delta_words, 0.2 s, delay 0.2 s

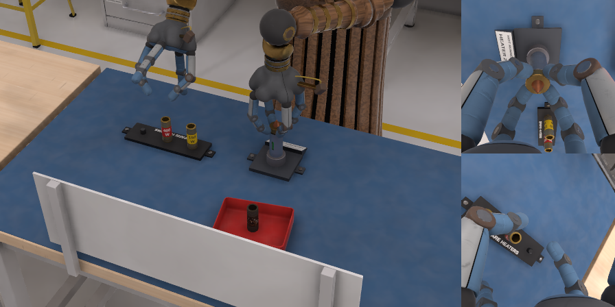R -208 1130 1578, -25 78 -58, -92 0 40, 46, tips 0 -33 179, 146 0 157, 0 33 178, -143 0 160. L 80 1180 1491, 0 100 0, 33 0 -94, 27, tips 0 23 178, 24 0 178, 1 -24 179, -23 -1 178. Camera 1307, -2 65 76, 100 3 0

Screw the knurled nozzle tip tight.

R right 0 open 1i500500500m500500500r496500496 L left 1 up 1 cw 46 close 14t500469479i455498466m500545466r543501467
